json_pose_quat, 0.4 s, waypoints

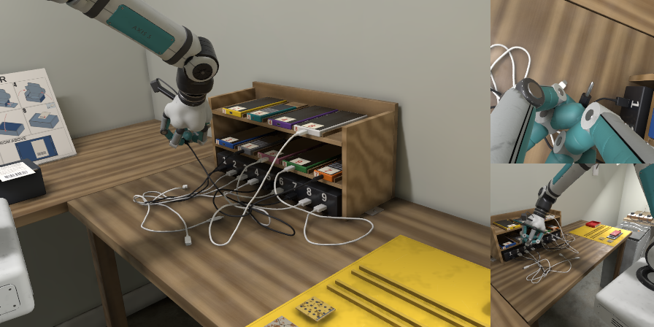R 558 239 122, -1 55 -84, 90 -37 -25, 8, tips 0 -5 133, -21 7 90, 10 14 131, 14 1 115, 9 -9 116. Base. Camera 165 -793 459, 45 83 -34, 86 -50 -7
{"arm": {"position": [0.558, 0.239, 0.122], "rotation": [0.246, -0.813, -0.507, -0.146], "gripper": 0.008, "thumb": [0.000, -0.005, 0.133], "index": [-0.021, 0.007, 0.090], "middle": [0.010, 0.014, 0.131], "ring": [0.014, 0.001, 0.115], "little": [0.009, -0.009, 0.116]}, "base": [0.000, 0.000, 0.000]}

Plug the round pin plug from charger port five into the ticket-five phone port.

{"arm": {"position": [0.578, 0.204, 0.142], "rotation": [0.203, -0.917, -0.315, -0.139], "gripper": 0.000, "thumb": [0.000, 0.000, 0.128], "index": [-0.020, 0.007, 0.093], "middle": [0.008, 0.011, 0.129], "ring": [0.013, -0.006, 0.109], "little": [0.012, -0.003, 0.110]}}
